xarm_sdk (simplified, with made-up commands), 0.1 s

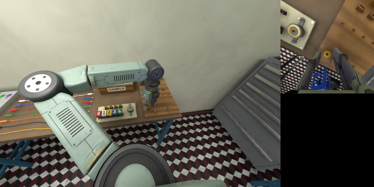R 565 -103 52, 0 1 -100, 52 -85 -1, 38. Base. Head -7 47. Camera 235 -9 517, 68 -8 -73, -12 -99 0
arm.set_servo_cartesian([565.3, -103.5, 52.0, -179.7, -0.3, 31.2])
arm.set_gripper_position(269)
base.move(0.0, 0.0, 0.0)
head.move(-6.8, 46.9)

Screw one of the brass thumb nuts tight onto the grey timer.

arm.set_servo_cartesian([565.3, -103.5, 41.0, -179.8, -0.3, 31.2])
base.move(-0.1, 0.2, 0.0)
head.move(-6.8, 46.8)
